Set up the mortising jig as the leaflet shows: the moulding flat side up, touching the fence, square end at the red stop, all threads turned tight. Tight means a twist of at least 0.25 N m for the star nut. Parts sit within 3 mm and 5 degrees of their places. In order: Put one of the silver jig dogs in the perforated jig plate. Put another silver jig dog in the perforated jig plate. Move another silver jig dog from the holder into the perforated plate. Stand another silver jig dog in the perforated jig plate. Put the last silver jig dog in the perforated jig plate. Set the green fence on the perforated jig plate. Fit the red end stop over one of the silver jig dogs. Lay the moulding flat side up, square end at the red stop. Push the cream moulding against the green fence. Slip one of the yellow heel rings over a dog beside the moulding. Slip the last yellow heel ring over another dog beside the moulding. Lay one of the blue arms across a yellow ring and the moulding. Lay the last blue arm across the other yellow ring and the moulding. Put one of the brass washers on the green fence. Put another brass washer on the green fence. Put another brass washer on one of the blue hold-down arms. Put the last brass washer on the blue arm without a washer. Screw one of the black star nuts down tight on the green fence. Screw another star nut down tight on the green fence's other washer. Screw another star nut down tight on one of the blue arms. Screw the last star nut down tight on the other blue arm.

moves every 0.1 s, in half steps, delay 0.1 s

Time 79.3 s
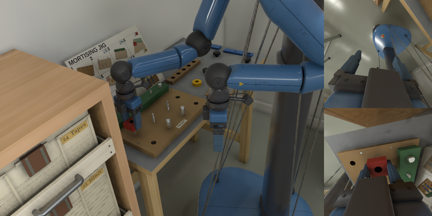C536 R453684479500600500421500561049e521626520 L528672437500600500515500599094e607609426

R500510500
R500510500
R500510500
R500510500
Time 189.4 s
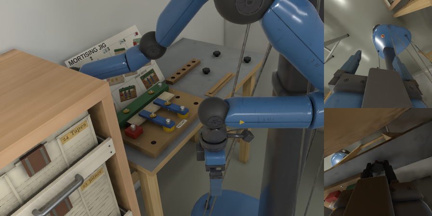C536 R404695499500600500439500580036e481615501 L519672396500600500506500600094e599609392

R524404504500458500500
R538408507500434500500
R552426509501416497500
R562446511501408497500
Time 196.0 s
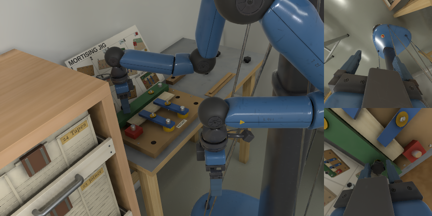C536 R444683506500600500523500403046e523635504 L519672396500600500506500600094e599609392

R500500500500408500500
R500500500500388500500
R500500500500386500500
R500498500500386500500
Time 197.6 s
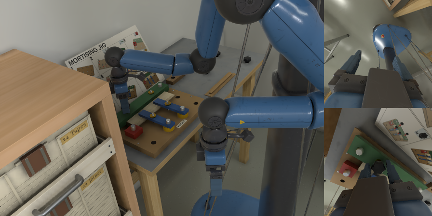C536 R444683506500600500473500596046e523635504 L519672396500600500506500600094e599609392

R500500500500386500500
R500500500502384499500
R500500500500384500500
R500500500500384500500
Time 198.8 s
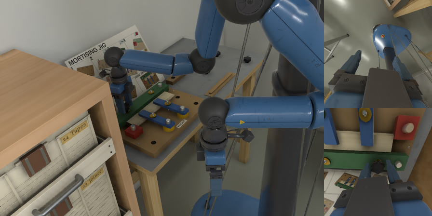C536 R444683506500600500463500407046e523635504 L519672396500600500506500600094e599609392

hold
hold
hold
hold
R500500500498550501500
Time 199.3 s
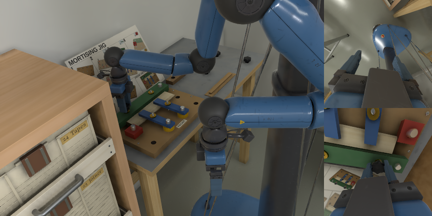C536 R444683506500600500471501404036e523635504 L519672396500600500506500600094e599609392

R500500500500598500500
R500500500500616500500
R500500500500616500500
R500500500500618500500
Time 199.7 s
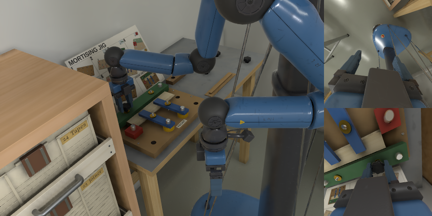C536 R444683506500600500417500445036e523635504 L519672396500600500506500600094e599609392

R499500498500618500500
R499500498500616500500
R500500500500616500500
R500500500500618500500
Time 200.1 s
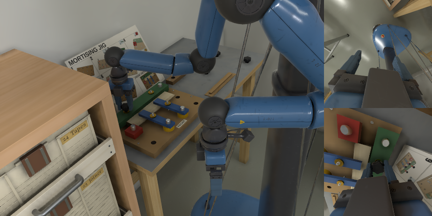C536 R444683506500600500404500529036e523635504 L519672396500600500506500600094e599609392

R500500500500618500500
R500500500500618500500
R500500500500618500500
R499500498500616500500
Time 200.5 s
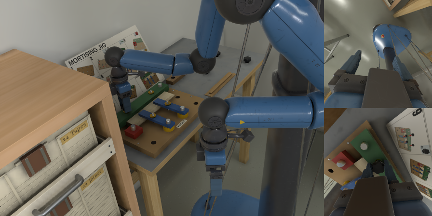C536 R444683506500600500463500593036e523635504 L519672396500600500506500600094e599609392

R499500498500616500500
R500500500500618500500
R500500500500618500500
R500500500500616500500
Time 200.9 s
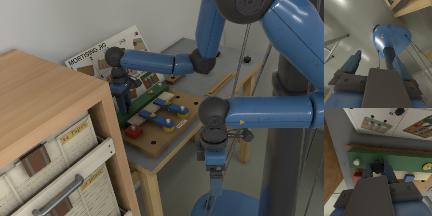C536 R444683506500600500548500588036e523635504 L519672396500600500506500600094e599609392

R500500500500618500500
R500500500500618500500
R500500500500616500500
R500500500500616500500
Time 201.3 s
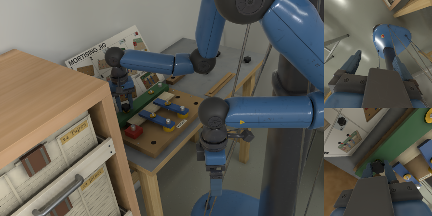C536 R444683506500600500598500518036e523635504 L519672396500600500506500600094e599609392

R500500500500618500500
R500500500500618500500
R500500500500618500500
R500500500500616500500
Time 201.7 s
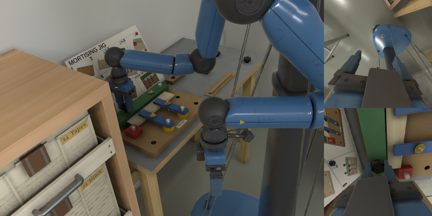C536 R444683506500600500576500435036e523635504 L519672396500600500506500600094e599609392

R500500500500610500510
R500500500500570500500
hold
hold
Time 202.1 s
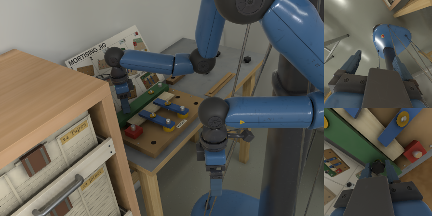C536 R444683506500600500523500403046e523635504 L519672396500600500506500600094e599609392

R500500500500492500500
R500500500500452500500
R500498500500408500500
R502498499500388500500
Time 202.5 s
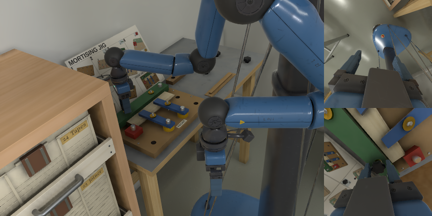C536 R444683506500600500546500411046e523635504 L519672396500600500506500600094e599609392

R502500499500386500500
R500500500500386500500
R500500500500386500500
R500500500499386498500
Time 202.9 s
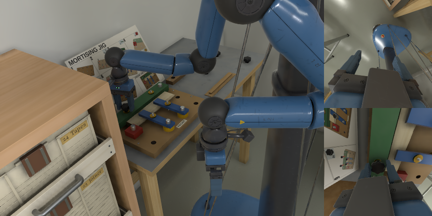C536 R444683506500600500597500477046e523635504 L519672396500600500506500600094e599609392

R500500500499384498500
R498498501500384500500
R500500500500386500500
R500500500500386500500
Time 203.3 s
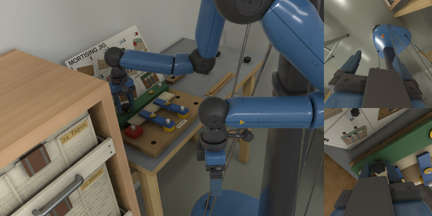C536 R444683506500600500580500560046e523635504 L519672396500600500506500600094e599609392

R500500500500384500500
R500500500500384500500
R500500500500386500500
R500498500500386500500
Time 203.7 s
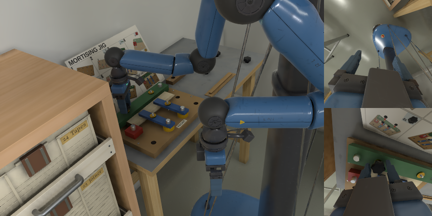C536 R444683506500600500505500600046e523635504 L519672396500600500506500600094e599609392

R500498500500386500500
R502500499500386500500
R502500499500384500500
R500500500500386500500
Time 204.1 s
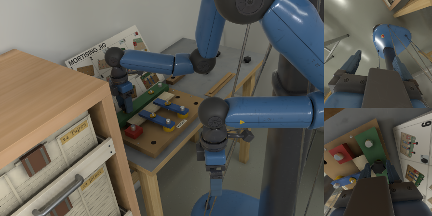C536 R444683506500600500427500569046e523635504 L519672396500600500506500600094e599609392

R498500501500386500500
R500500500500384500500
R500498500500384500500
R500498500500386500500
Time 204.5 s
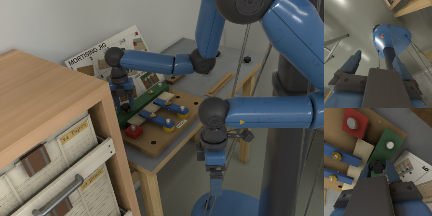C536 R444683506500600500401500489046e523635504 L519672396500600500506500600094e599609392

R500500500500386500500
R500500500500384500500
R500500500500390500481
R500500500500422500500
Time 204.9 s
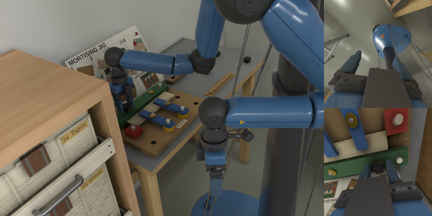C536 R444683506500600500444500417046e523635504 L519672396500600500506500600094e599609392

R500500500500458500500
R500500500500482500500
hold
hold
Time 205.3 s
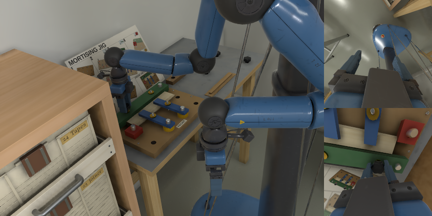C536 R444683506500600500471500404036e523635504 L519672396500600500506500600094e599609392

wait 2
R500500500500550500500
R500500500500598500500
R500500500500616500500
R500500500500616500500
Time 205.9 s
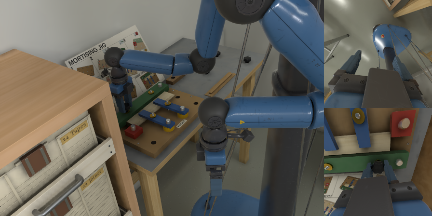C536 R444683506500600500439500421035e523635504 L519672396500600500506500600094e599609392

R500500500500616500500
R500500500500618500500
R500500500500618500500
R499500498502618499500
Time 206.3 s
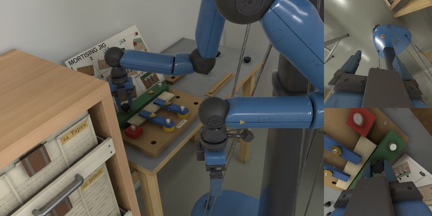C536 R444683506500600500400500497035e523635504 L519672396500600500506500600094e599609392

R499500498502618499500
R500500500500616500500
R500500500500616500500
R500500500500618500500
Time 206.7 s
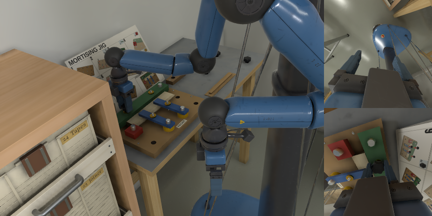C536 R444683506500600500434500575035e523635504 L519672396500600500506500600094e599609392

R500500500500618500500
R500500500500618500500
R500500500500618500500
R500500500500616500500
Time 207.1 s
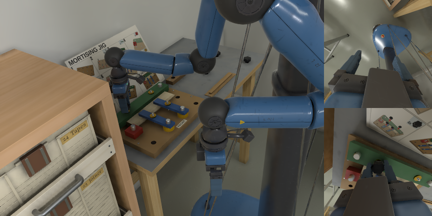C536 R444683506500600500517500598035e523635504 L519672396500600500506500600094e599609392

R500500500500616500500
R500500500500618500500
R500500500500618500500
R500500500500618500500
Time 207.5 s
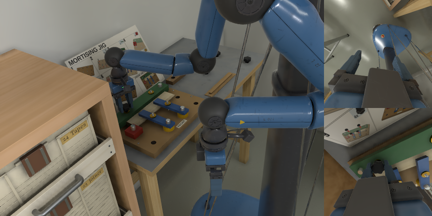C536 R444684506500600500587500549035e523635504 L519672396500600500506500600094e599609392

R500500500500618500500
R500500500500616500500
R500500500500616500500
R500500500500618500500
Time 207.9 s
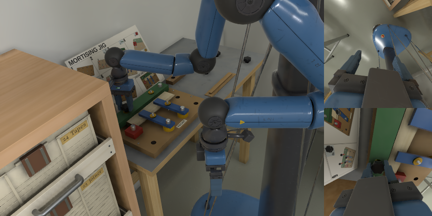C536 R444684506500600500593500464035e523635504 L519672396500600500506500600094e599609392

R500500500500618500500
R500500500500608500511
R500500500500568500500
hold
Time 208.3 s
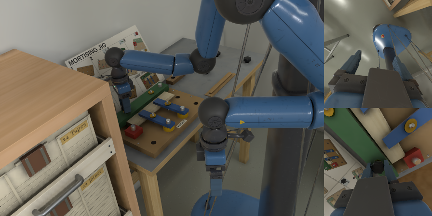C536 R444684506500600500533500406035e523635504 L519672396500600500506500600094e599609392

R500500500500504500500
hold
hold
R500498500500492500500
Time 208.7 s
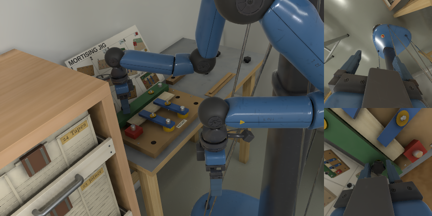C536 R444684506500600500522500403046e523635504 L519672396500600500506500600094e599609392

R500498500500452500500
R500500500500408500500
R500500500500388500500
R500500500500386500500
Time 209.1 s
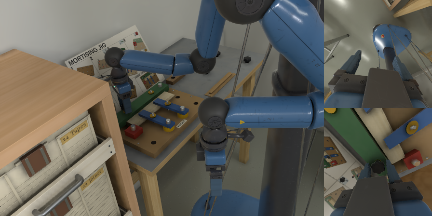C536 R444684506500600500555500417046e523635504 L519672396500600500506500600094e599609392

R500500500500386500500
R502500499500386500500
R502500499500384500500
R500498500500384500500
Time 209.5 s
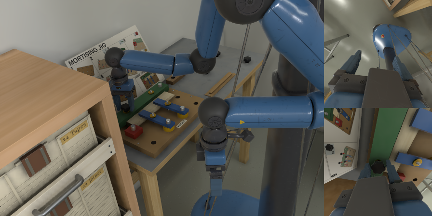C536 R444684506500600500599500488046e523635504 L519672396500600500506500600094e599609392

R500498500500384500500
R500500500500386500500
R500500500500386500500
R500500500500386500500
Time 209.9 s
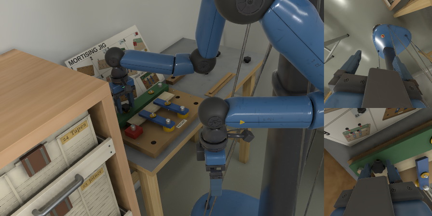C536 R444684506500600500573500568046e523635504 L519672396500600500506500600094e599609392

R500500500500386500500
R500500500500384500500
R500498500500384500500
R500498500502386499500
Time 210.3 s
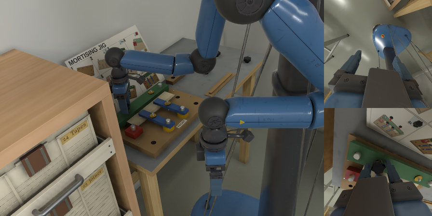C536 R444684506500600500495500600046e523635504 L519672396500600500506500600094e599609392

R500500500500386500500
R500500500500384500500
R500500500500384500500
R500500500500386500500
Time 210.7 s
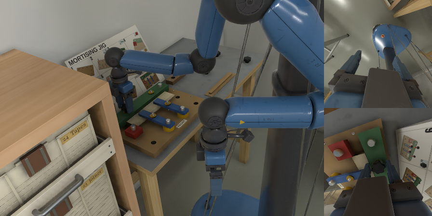C536 R444684506500600500420500560046e523635504 L519672396500600500506500600094e599609392

R500500500500386500500
R500500500500386500500
R500500500500386500500
R500498500500384500500
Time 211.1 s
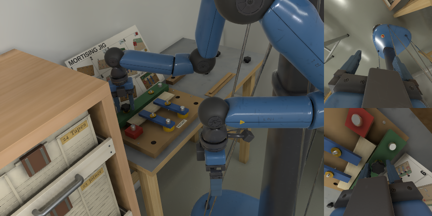C536 R444684506500600500402500478046e523635504 L519672396500600500506500600094e599609392

R500498500500384500500
R500500500500392500481
R500500500500422500500
R500500500500456500500
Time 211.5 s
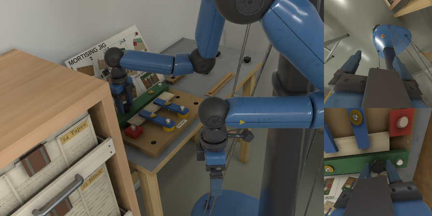C536 R444684506500600500452500412046e523635504 L519672396500600500506500600094e599609392

R500500500500482500500
hold
hold
R500500500498500501500
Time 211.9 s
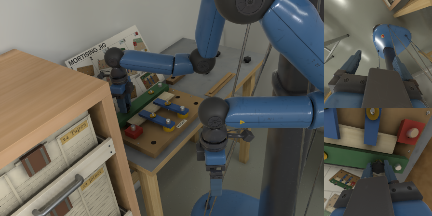C536 R444684506500600500471501404035e523635504 L519672396500600500506500600094e599609392

hold
hold
R500500500500550500500
R500500500500598500500
R500500500500614500500
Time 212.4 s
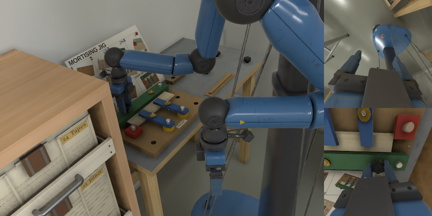C536 R444684506500600500447500415035e523635504 L519672396500600500506500600094e599609392

R500500500500616500500
R500500500500618500500
R500500500500618500500
R500500500500618500500
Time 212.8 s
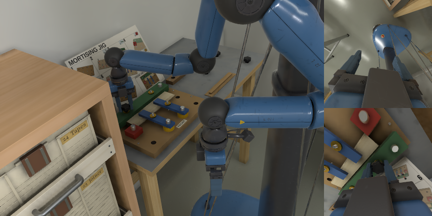C536 R444684506500600500401500486035e523635504 L519672396500600500506500600094e599609392

R500500500500618500500
R500500500500616500500
R500500500500616500500
R500500500500618500500
